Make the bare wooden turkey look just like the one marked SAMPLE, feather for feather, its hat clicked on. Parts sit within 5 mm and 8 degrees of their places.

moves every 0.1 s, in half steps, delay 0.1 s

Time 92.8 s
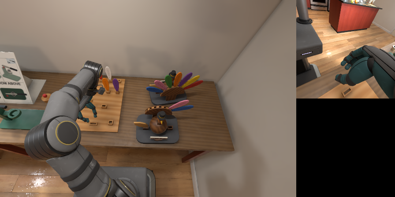C558 R446647317528588462414506450023t512521605i518557605m503557605e453583274

R493500553491548509500
R492500552491546509500
R491498550490546510500
R493498549490546510500
R493498546490548510500
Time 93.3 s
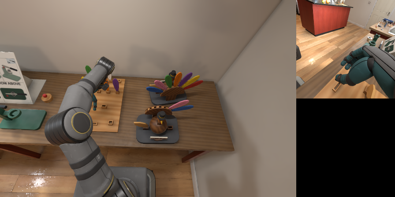C558 R443646328506585448401497485023t512521605i518557605m503557605e458589284

R493500546490548507500e508520519
R492500545490546507500e506516515
R494500543491546509500e506512513
R494498543491546509500
R495498542491546509500
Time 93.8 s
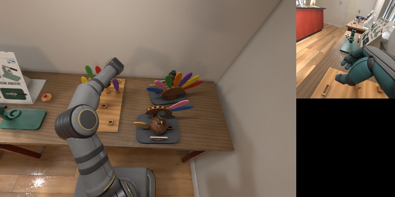C558 R440646337485581444401492516023t512521605i518557605m503557605e459591287

R494500543491546509500e498508504
R493500542491546509500e494506502
R493500542491546509500
R493498542489548508500
R493498542489548508500e489502495
